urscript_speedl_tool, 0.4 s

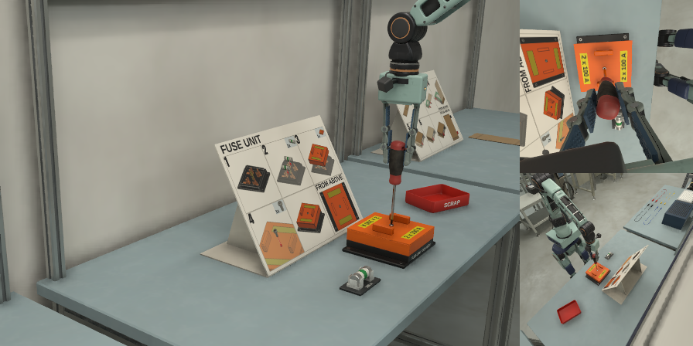R 319 380 1447, 0 100 -2, 91 -1 -41, 32. Base. Camera 610, 1 29 96, 100 -2 0

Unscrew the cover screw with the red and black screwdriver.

speedl(in_tool([-0.001, 0.005, 0.000, -0.05, 0.03, -2.17]), a=5)
rq_move(255)
set_base([0.000, 0.000, 0.000])
